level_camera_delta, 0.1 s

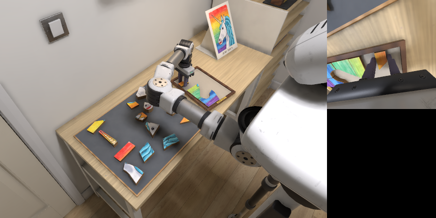R 108 815 931, 0 100 0, -63 0 78, 32. Base. Camera 842, 0 74 67, 100 0 0

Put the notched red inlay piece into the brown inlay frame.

R500493500500500500511 B500500500
